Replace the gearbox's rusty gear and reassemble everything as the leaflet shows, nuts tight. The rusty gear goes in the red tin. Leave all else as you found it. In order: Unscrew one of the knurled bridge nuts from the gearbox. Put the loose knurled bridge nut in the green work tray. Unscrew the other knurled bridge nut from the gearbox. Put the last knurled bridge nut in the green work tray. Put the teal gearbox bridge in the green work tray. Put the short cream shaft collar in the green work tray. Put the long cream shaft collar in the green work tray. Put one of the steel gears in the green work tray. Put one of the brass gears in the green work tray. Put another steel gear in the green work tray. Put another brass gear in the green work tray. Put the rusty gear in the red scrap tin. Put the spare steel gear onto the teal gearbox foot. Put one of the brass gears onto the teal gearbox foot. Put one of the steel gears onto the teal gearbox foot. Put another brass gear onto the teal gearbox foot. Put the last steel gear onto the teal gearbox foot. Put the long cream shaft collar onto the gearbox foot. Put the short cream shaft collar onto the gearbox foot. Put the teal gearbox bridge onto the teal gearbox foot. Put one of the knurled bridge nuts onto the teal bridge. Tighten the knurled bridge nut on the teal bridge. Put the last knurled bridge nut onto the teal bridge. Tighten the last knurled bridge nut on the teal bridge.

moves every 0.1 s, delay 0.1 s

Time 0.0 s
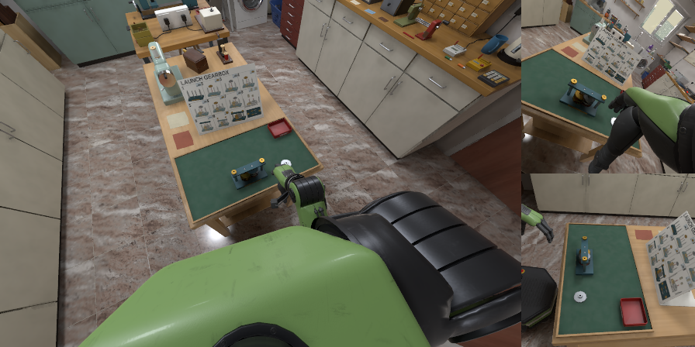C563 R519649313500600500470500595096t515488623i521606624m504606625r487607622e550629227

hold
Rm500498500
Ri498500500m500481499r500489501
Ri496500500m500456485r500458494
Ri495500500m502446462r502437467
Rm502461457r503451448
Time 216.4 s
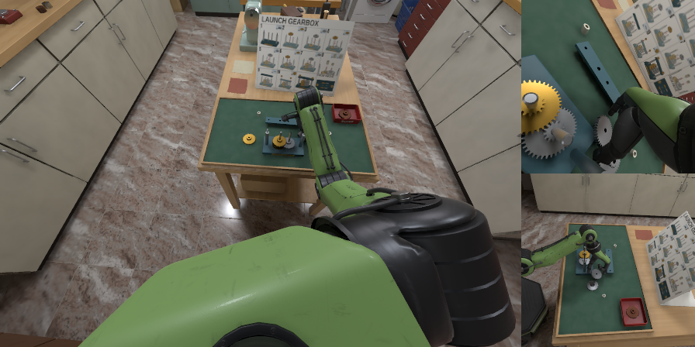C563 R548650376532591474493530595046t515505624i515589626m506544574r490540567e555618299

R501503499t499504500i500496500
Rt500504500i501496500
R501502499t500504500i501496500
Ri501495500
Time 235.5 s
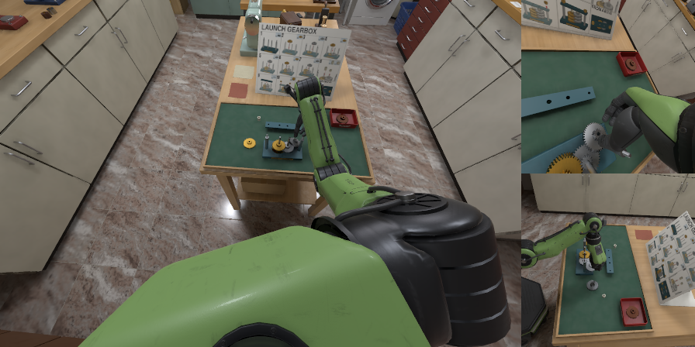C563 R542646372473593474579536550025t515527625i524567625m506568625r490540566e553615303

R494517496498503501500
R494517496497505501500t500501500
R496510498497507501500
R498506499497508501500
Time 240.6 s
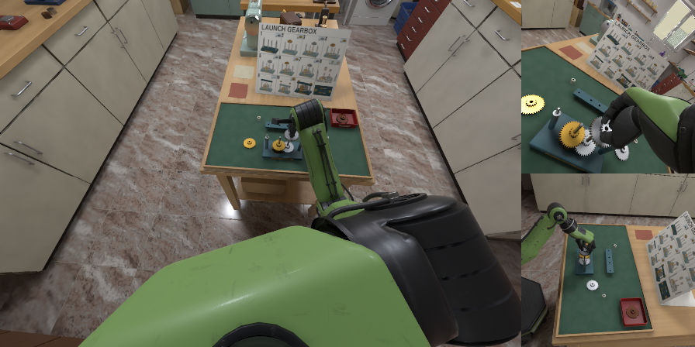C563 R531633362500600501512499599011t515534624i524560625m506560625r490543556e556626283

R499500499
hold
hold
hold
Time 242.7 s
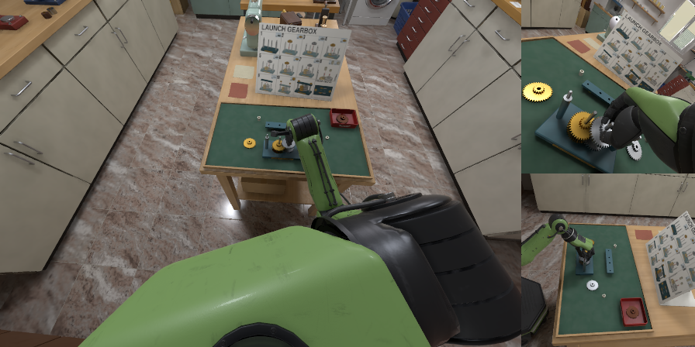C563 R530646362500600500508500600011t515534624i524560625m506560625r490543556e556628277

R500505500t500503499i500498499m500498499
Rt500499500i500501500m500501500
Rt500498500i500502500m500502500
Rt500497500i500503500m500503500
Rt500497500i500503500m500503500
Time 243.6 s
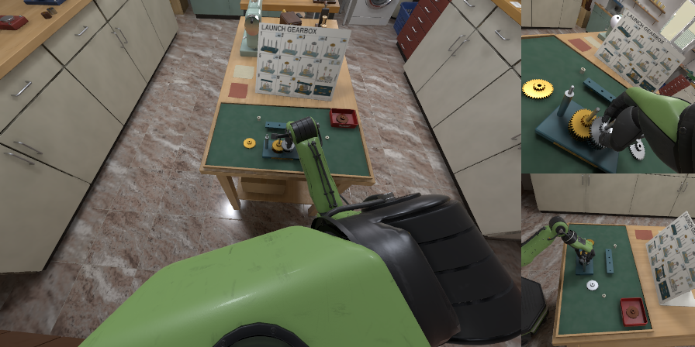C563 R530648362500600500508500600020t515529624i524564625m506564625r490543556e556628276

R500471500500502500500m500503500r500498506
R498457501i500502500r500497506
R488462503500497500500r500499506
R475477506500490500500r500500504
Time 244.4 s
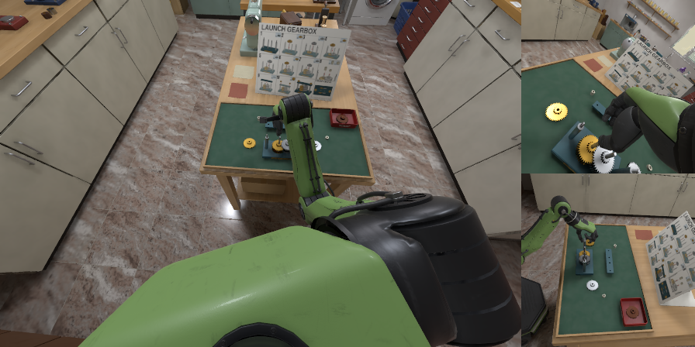C563 R514631366500600500487500599025t515527624i524567625m506567625r490540565e540625287

R444509514500480500500
R452518511500484500500
R470524506500491500500
R487524502501497501500
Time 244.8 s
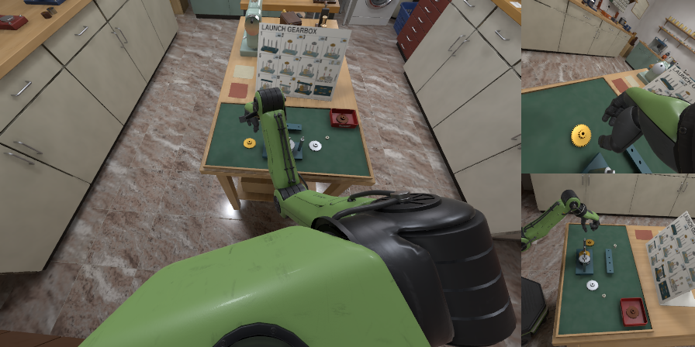C563 R491634371501600499458501591025t515527624i524567625m507567625r490540566e523622290

R498517500
hold
R500501500500500500500
hold
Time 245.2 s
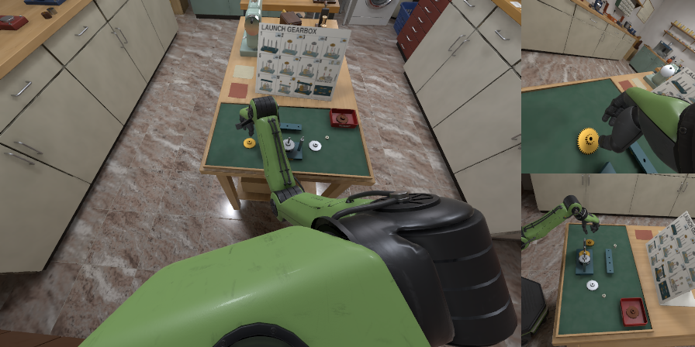C563 R488641372500600500456500590025t515527624i524567625m507567625r490540566e522622288

hold
R500505499e500506500
R500512499e500513500
R500518500e500519500
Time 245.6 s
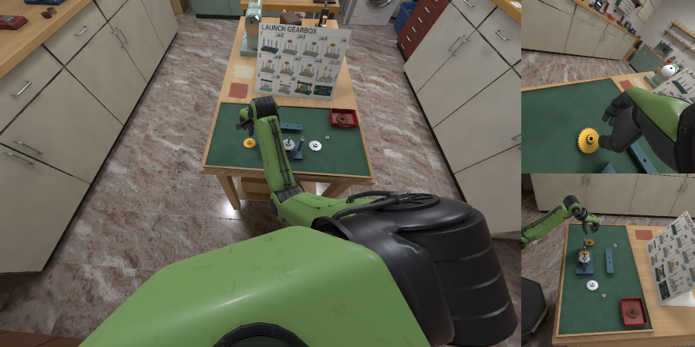C563 R488641372500600500456500590025t515527624i524567625m507567625r490540566e522622288

R500517501e500518500
R500511500e500512500
hold
hold
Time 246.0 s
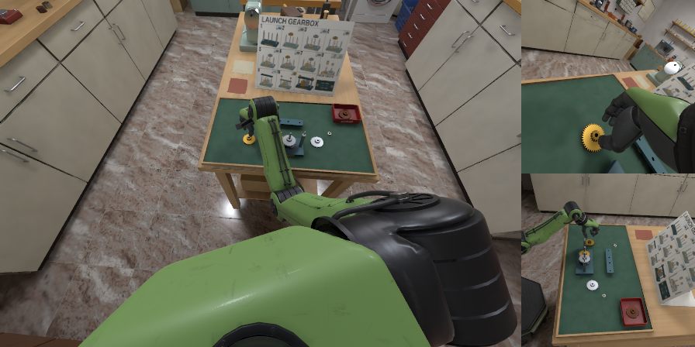C563 R488641372500600500456500590025t515527624i524567625m507567625r490540566e522622288

hold
hold
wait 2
R500500501
hold
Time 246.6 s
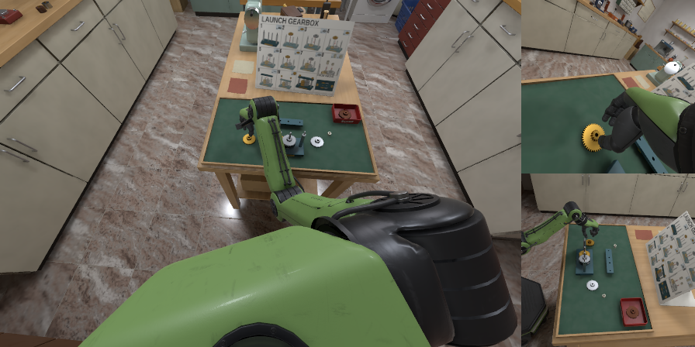C563 R488641372500600500456500590025t515527624i524567625m507567625r490540566e522622288

hold
hold
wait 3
R500509499t500502500m500499500
R501518499500501500500t500507499i499497500m500497500r500500499
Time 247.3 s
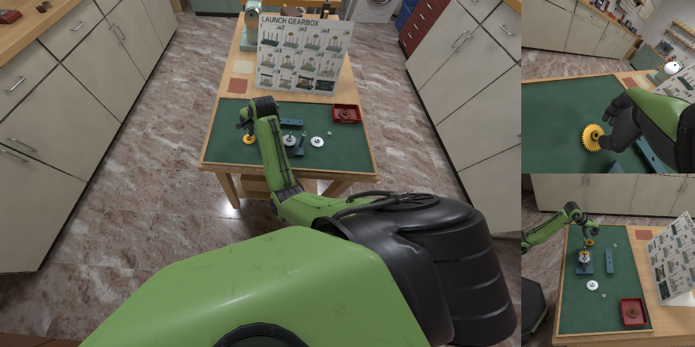C563 R488641372500600500456500590025t515527624i524567625m507567625r490540566e522622289

R501523499t500502500i499499500m500499500r500500501
R500522500t500506499i499496499m500497499r500500499
R500517500t500497500i500501500m500501500r500500501
R500511500t500501501i501497501m500497501
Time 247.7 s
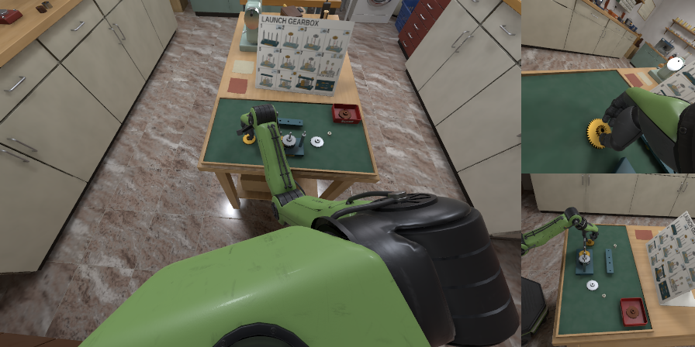C563 R488649372500600500457500590019t515531624i523565625m506565625r490540566e523624286

Rt500501501m500497501
R500502500i500495500m500495500
Rt500505500i500499500m500494500
Rt500505500m500494500
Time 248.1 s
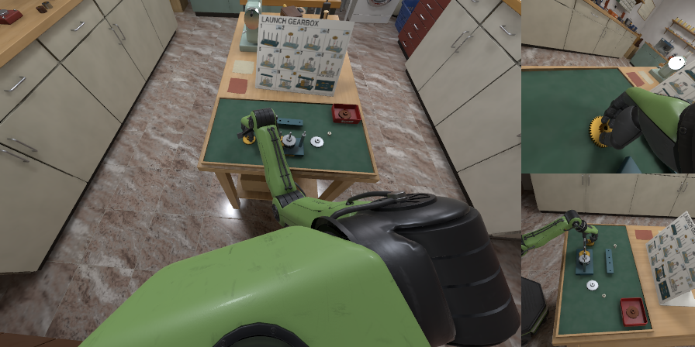C563 R488652372500600500457500590015t515532625i524562626m506562626r490540567e523624285

Rt500502499i500497499m500499499
Rt500507498i499495499m500497498r500500498
Rt501512496i499493498m499494497r500500497
Rt501515495i499492498m499492497r500500497
Rr500500497
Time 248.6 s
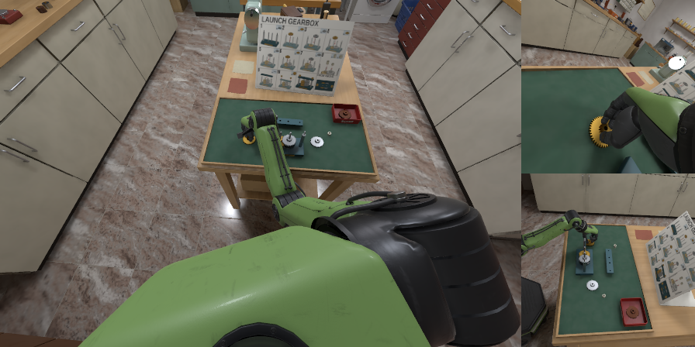C563 R488652372500600500457500590012t515533624i524561626m506560625r490540565e523624285

Rr500500497
R500501499i498492497r500500497
R500499499
R500494500r500501497
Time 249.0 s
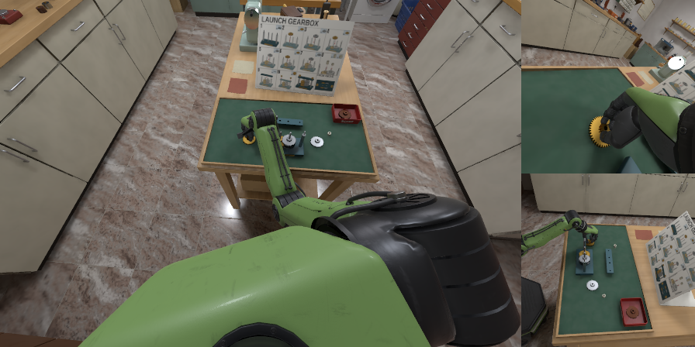C563 R488652372500600500457500590010t515534624i524560626m506558625r490540561e523624285

R500482500
R499470500
R499462500500499500500r500501498
R500460500
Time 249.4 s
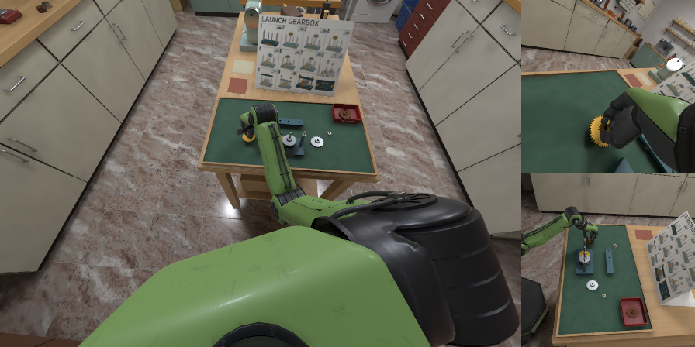C563 R488645372500600500457500590010t515534624i524560625m506558625r490541558e523623287

R500459500
R502461499r500501499
R510466497500503500500
R521473494500507500500
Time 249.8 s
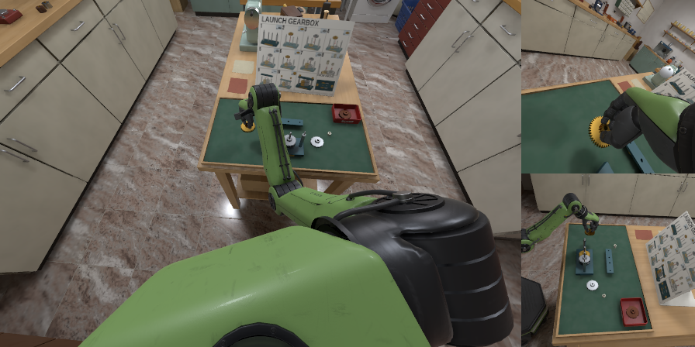C563 R488629372500600500456500590010t515534624i524560625m506558625r490542556e520619293

R530484491500510500500
R536494489500512500500
R538499488500514500500
R538500488499515500500
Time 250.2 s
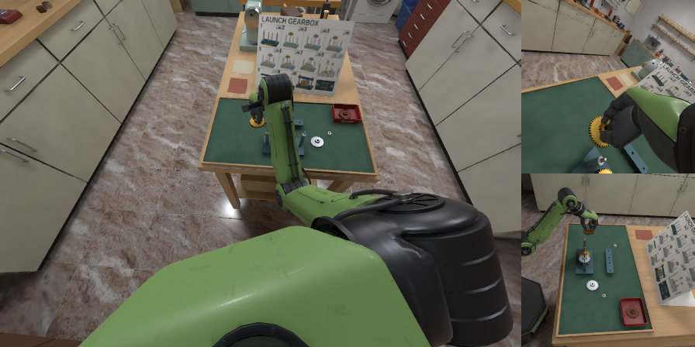C563 R500621368500600501468499595010t515534624i524560625m506558625r490543556e527621294

R538500488499515500500
R536501489500515499500
R529507492500512499500
R519513495500508500500
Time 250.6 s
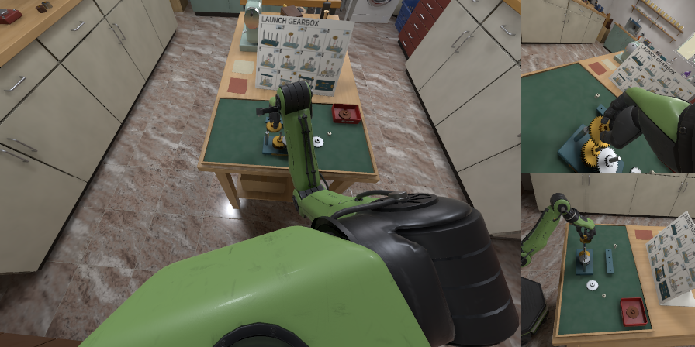C563 R515622364500600500490500599010t515534624i524560625m506558625r490543556e540623291

R509510497
hold
hold
hold
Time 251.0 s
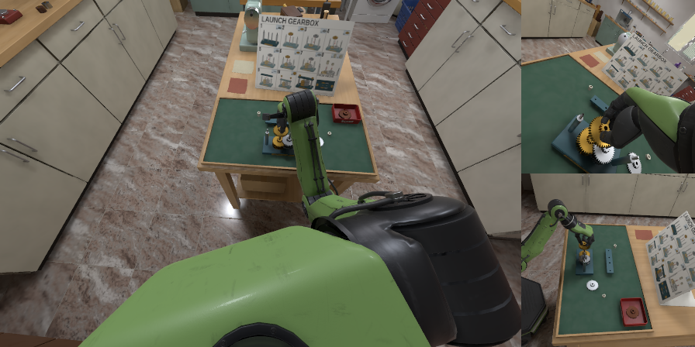C563 R520625362500600500497500600010t515534624i524560625m506558625r490543556e546625288

hold
R500500500
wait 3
R500500500
R500502500
R501504500
R501506500
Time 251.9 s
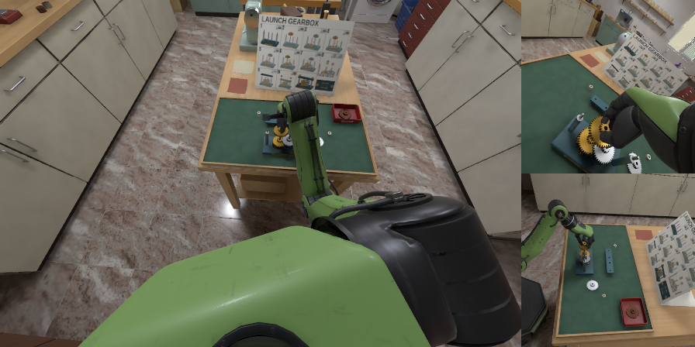C563 R520626362500600500497500600010t515534624i524560625m506558625r490543556e546625287

R500504500
hold
hold
hold
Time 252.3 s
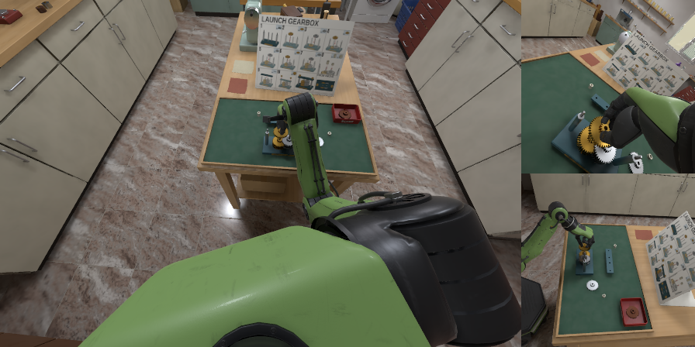C563 R520628362500600500497500600010t515534624i524560625m506558625r490543556e546626286

R500507500
R500515500500499500500
R500520499
R500519500500499500500
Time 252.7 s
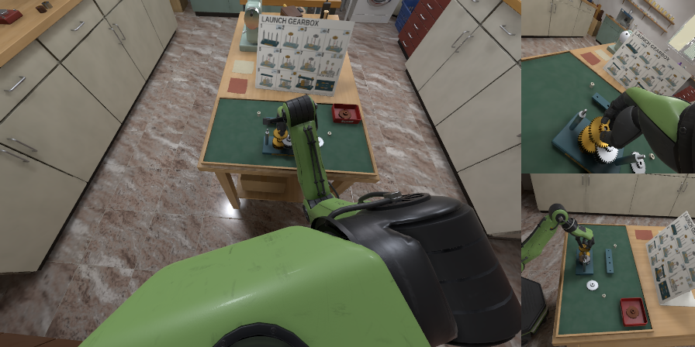C563 R521631362500600500496500600010t515534624i524560625m506558625r490543556e547626285

R500515500
R500509500t501510497i498493498m500496498
R499504499t500504499i499498499m500499499
Rt500499500i500501500m500501500
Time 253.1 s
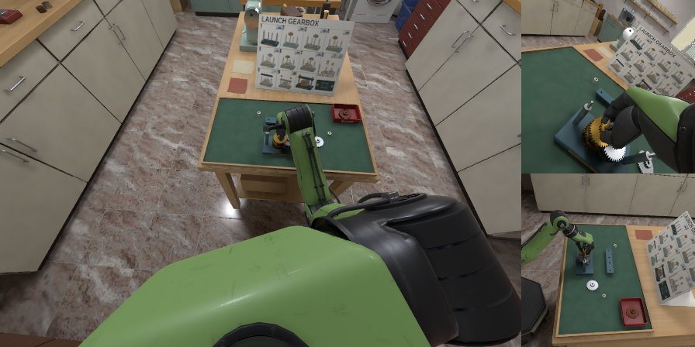C563 R521638362500600500495500600010t515534624i524560625m506558625r490543556e547628281

Rt500498500i500502500m500502500
R500500500t500497500i500503500m500503500
Rt500496500i500504500m500504500
Rm500506500r500498504
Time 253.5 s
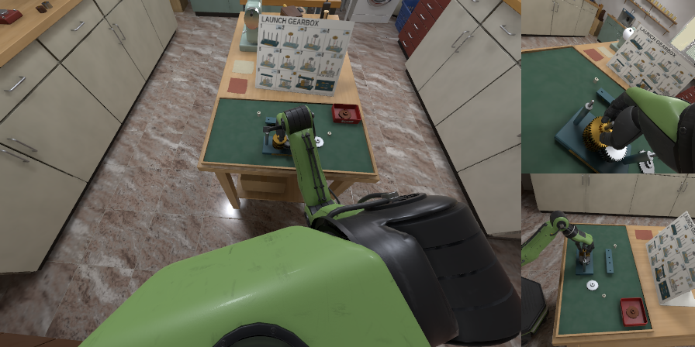C563 R520638362500600500495500600015t515532624i524563626m506561625r490543556e547628281

Rm500504500r500497506
R500499500r500498508
R500495500
R500488500t500498500i500501500m501501500r500500504
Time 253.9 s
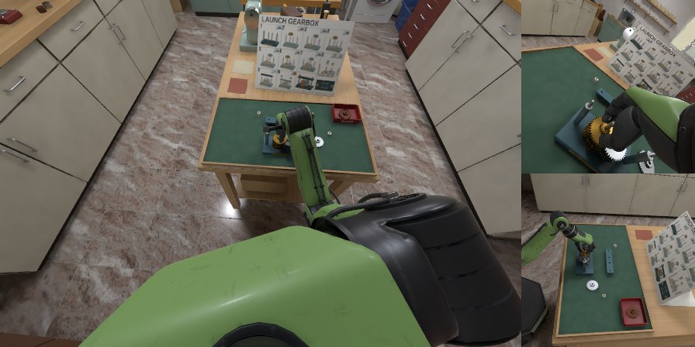C563 R520638362500600500495500600023t515529624i524566626m506566625r490540562e547628281

R500475500500501500500
R502466500500503500500
R515469502500509500500
R531479505499516500500
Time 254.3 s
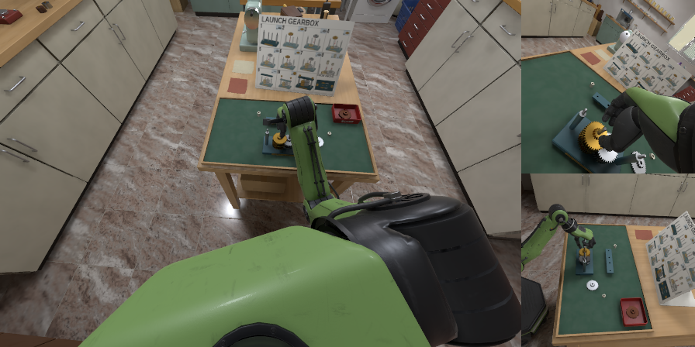C563 R521628362500600500497500600025t514527624i524567626m507567625r490540566e547626286

R549490508499525500500
R563498510500532500500
R569501511500536500500
R567505510500535500500
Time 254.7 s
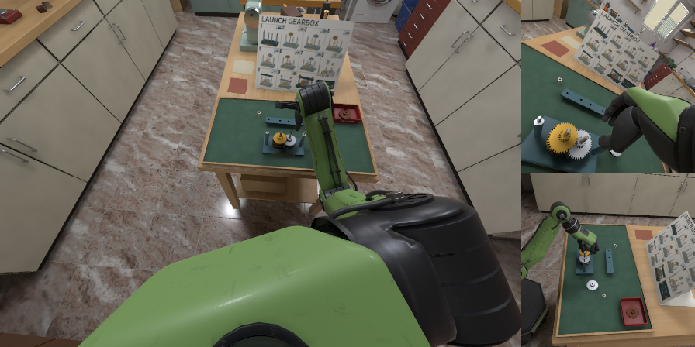C563 R539623366500600500531500595025t514527624i524567626m507567625r490540566e561621292

R552521507500526499500
R535538504500514499500
R518542501500503499500
R506534500500497500500
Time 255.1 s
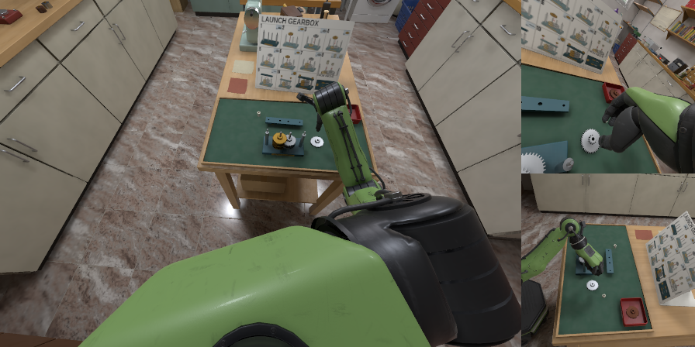C563 R561632369500600499564501577025t514527624i524567626m507567625r490540566e574616290

R501520500
R500507500
hold
hold
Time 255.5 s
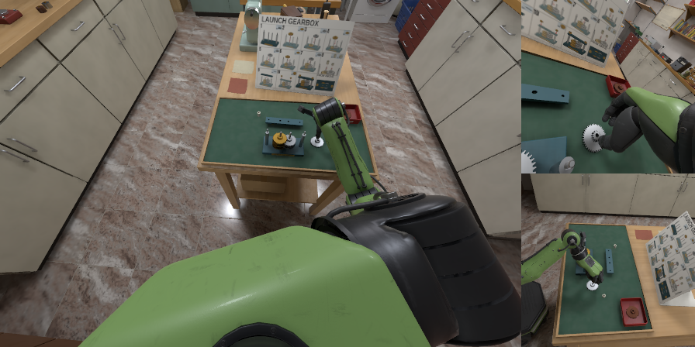C563 R563641370500600499562501578025t514527624i524567626m507567625r490540566e576618286

hold
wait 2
R500509499501498500500t501501500i500499500m500499500
R500518499501496500500
R501523499500496500500
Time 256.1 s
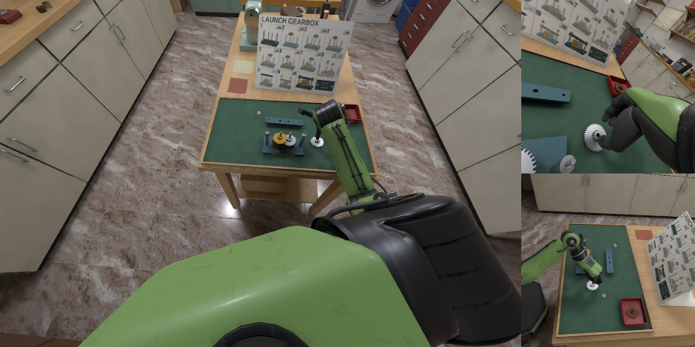C563 R563644369500600500561500580025t515527624i524566626m507567625r490540566e576618285

R500521500500496500500
R500517500500496500500
R500511500t500504500i500495500m500496500
R500505500i500494500m500495500
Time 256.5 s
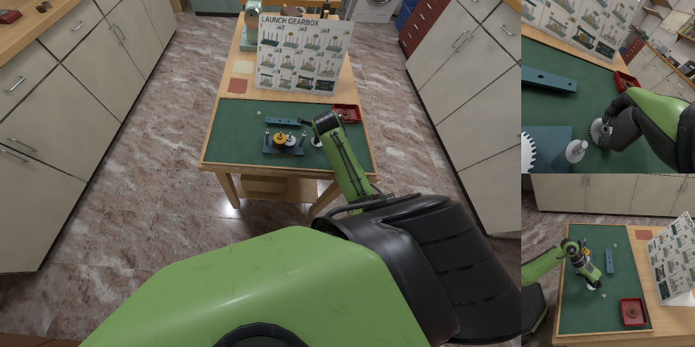C563 R563651369500600500556500583023t515528624i524566626m507566625r490540566e576620281

Rt500504500i500494500m500495500
Rt500504500i500493500m500495500
Rt500504500i500493500m500499500
Rt500501499i499498499m500499499
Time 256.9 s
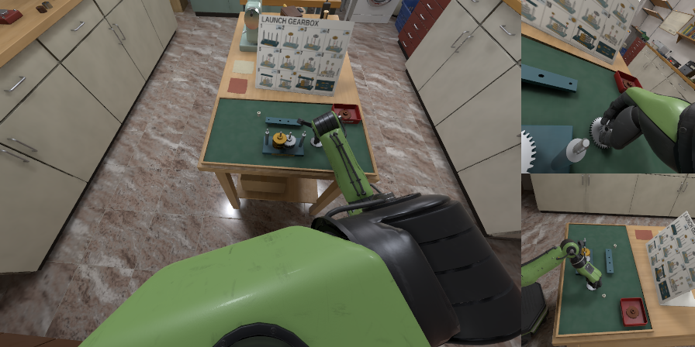C563 R563652370500600501556500583013t515532625i524559626m507561626r490540566e576620281

Rt500506498i499497498m499496498r500500499
Rt501512496i498495497m499493497r500500497
Rt501513496i499493497
Rt501514496r500500497
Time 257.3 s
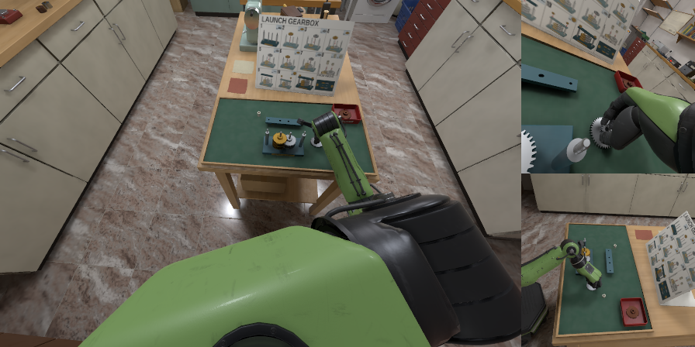C563 R563652370500600500556500583011t515533624i524558625m506560625r490540564e576620281

Rt501513496m500493497r500500497
Ri498494498
R500497500r500500497
R500492499500501500500
R500481500500504500500r500501497
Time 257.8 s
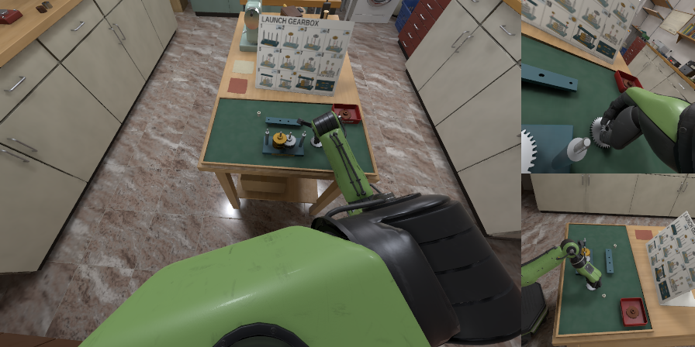C563 R563652369500600500556500583010t515533624i524558625m506560625r490540560e576620281

R500471500500506500500
R500463501500507500500
R500461500500507500500r500501499
R499459500500506500500
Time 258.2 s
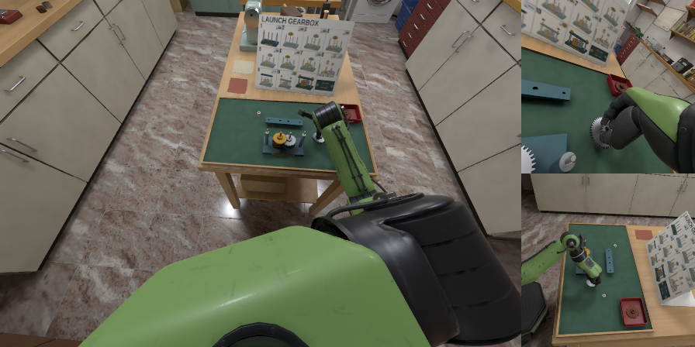C563 R563641369500600500562500578010t515533624i524558625m506560625r490541557e576618285

R497461499500504500500
R489466498500498500500r500501499
R479473496500492500500
R470484494499485500500
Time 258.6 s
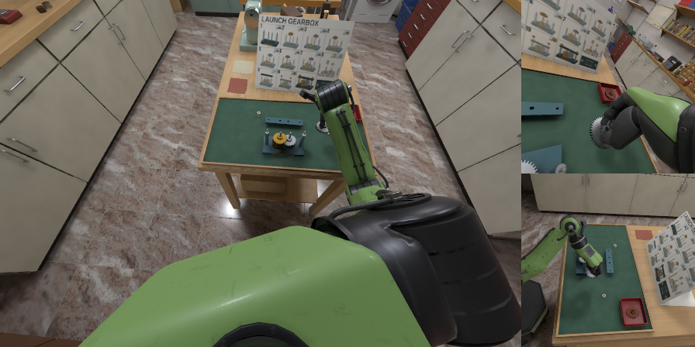C563 R561626369500600501566499576010t515533624i524558625m506560625r490542556e575615293

R464494492499480500500
R461498492500478500500
R460499492500479500500
R460500492500479500500
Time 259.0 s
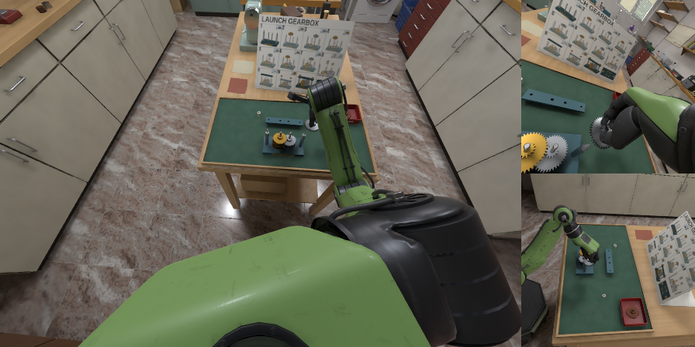C563 R547621366500600500544500590010t515533624i524558625m506560625r490543556e566618293

R462502493500480500500
R470508494500484500500
R480513496500490501500
R490510498500495501500
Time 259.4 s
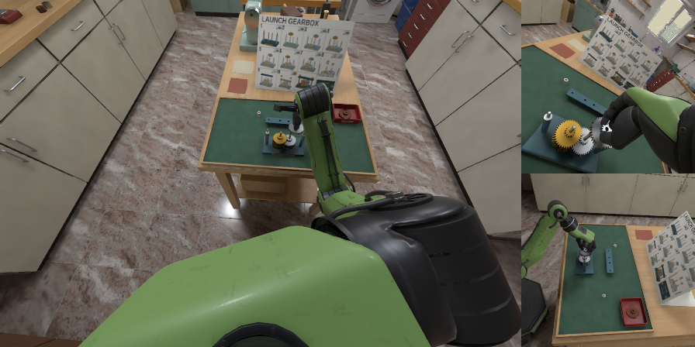C563 R533623363501600500517500598010t515533624i524558625m506560625r490543556e556623290

R496504499
hold
Rt500513496
hold
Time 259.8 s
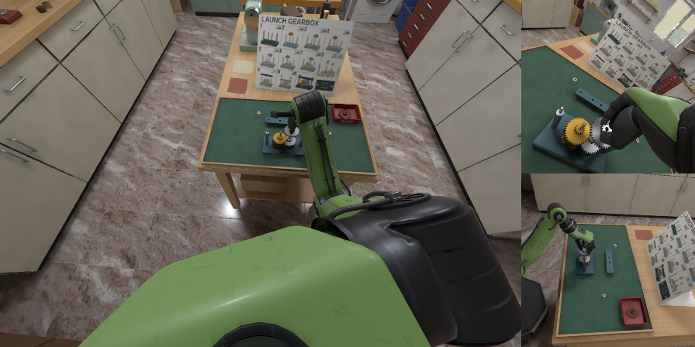C563 R530626362500600500513500599010t515533624i524558625m506560625r490543556e554624288

R500499500
hold
hold
R500500500
R499502500500499500500
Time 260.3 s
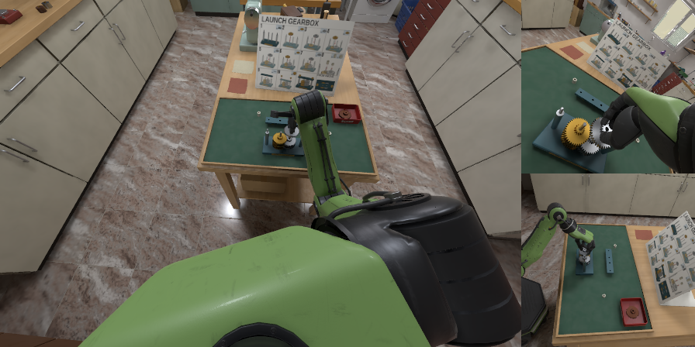C563 R530626362500600500513500599010t515533624i524557625m506560625r490543556e554624288

R499505500
R500506500
hold
R500502500
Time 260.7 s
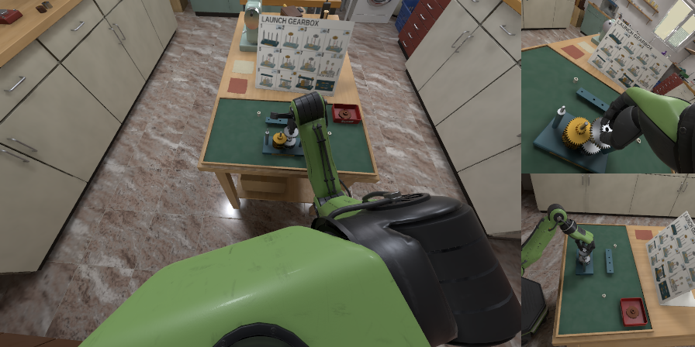C563 R530627362500600500512500599010t515533624i524557625m506560625r490543556e554625287

R500500500
hold
R500501500
R500511500500499500500
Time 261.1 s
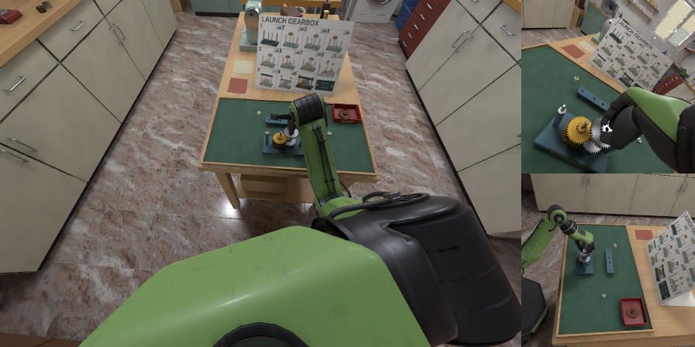C563 R530628362500600500512500599010t515533624i524557625m506560625r490543556e554625286

R500521500500498500500
R501520500
R501512500500499500500t500510497i499496499m500495498
R500505500t500503499i500499499m500498499
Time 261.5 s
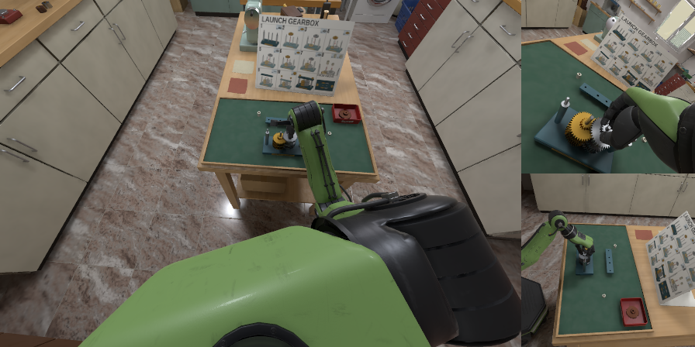C563 R530634362500600500511500599010t515533624i524557625m506560625r490543556e555626282

Rt500499500i500501500m500501500
Rt500498500i500502500m500502500
Rt500497500i500503500m500503500
Rt500497500i500503500m500504500
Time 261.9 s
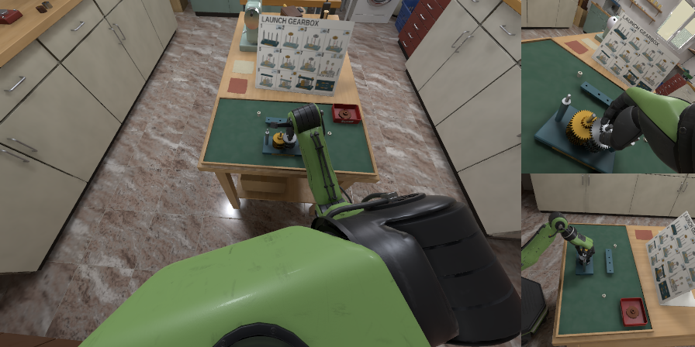C563 R530636362500600500510500599014t515531624i524559625m506561625r490543556e555626282

Rt500497500i500503500
R500499500
R500495500
R500489500500501500500t500497500i500505500m500503500r500499503
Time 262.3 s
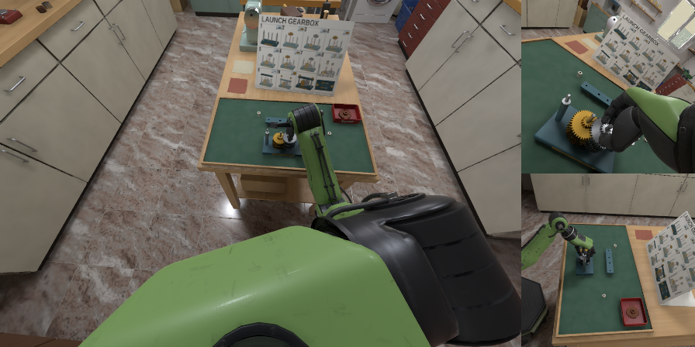C563 R530636362500600500510500599021t515528624i524563625m506565625r490543556e555626282

R500480500500502500500i500505500r500498506
R499473502i500504500m500503500r500497506
R492474512500498500500i500502500r500499506
R483481525500494500500r500500504
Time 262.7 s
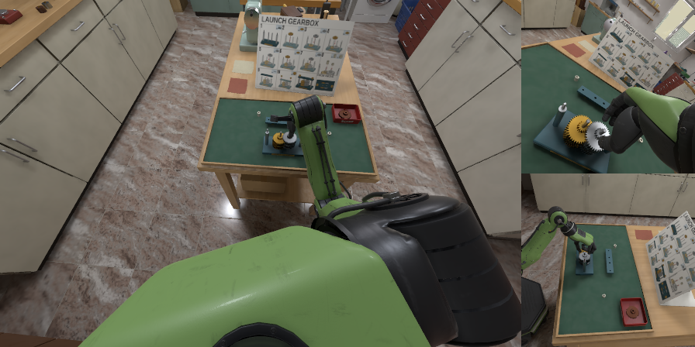C563 R529628362500600500512500599027t515525624i524568625m506568625r490540561e554625286

R473491541499490500500r500500503
R465498552499487500500
R461501557500486500500r500500501
R461501558501487500500
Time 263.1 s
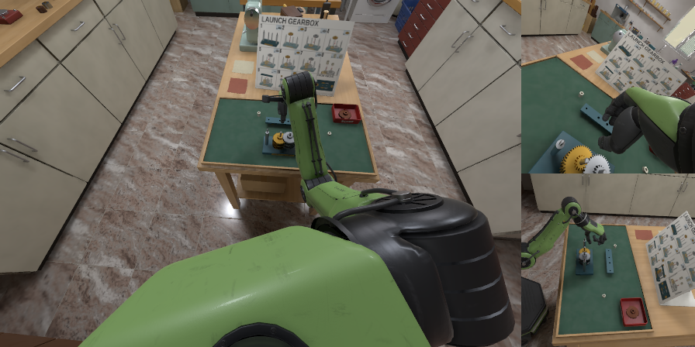C563 R519623378500600499499501600029t515525624i524568625m506569625r490540565e542618300

R462501557501489500500
R463505554501490500500
R471521542502493501500
R481538528502496501500
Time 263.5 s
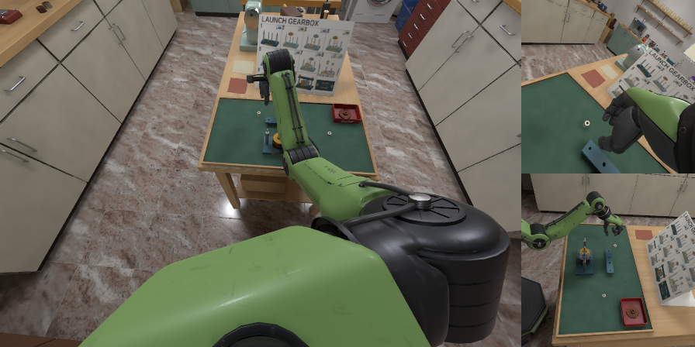C563 R503624401501600498482502598029t515525624i524569625m506569625r490540566e529604315

R492543513
R498534504
R500521499501500500500
hold
